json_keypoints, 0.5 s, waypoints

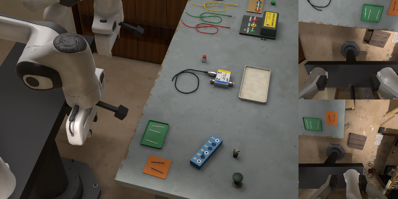R 450 -324 324, 3 0 -100, -1 -100 0, 40. L 408 48 290, 0 0 -100, 0 -100 0, 80. Camera 764 -956 1165, -16 66 -74, 98 20 -3
{"right": {"points": [446.0, -323.0, 444.0, 450.1, -293.5, 324.0, 449.7, -353.5, 324.2]}, "left": {"points": [407.5, 47.9, 409.7, 407.6, -2.1, 289.7, 407.6, 97.9, 289.7]}}

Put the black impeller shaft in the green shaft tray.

{"right": {"points": [540.6, -231.4, 331.4, 581.5, -212.0, 218.1, 579.5, -256.1, 218.4]}, "left": {"points": [407.6, 48.0, 409.5, 407.6, -2.0, 289.5, 407.7, 98.0, 289.5]}}
